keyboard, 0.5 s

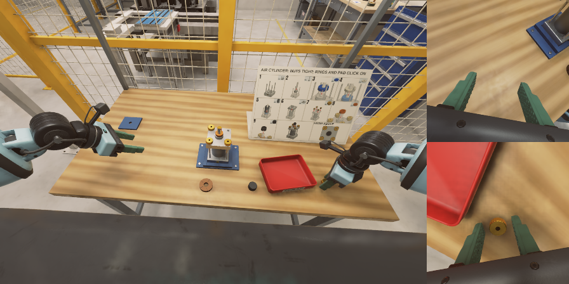R 410 541 244, -1 100 -1, 67 1 74, 42. L -272 433 337, 48 77 42, 66 0 -75, 64. Base. Camera 558, 0 78 62, 100 0 0

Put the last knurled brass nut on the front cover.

R> f1 x37
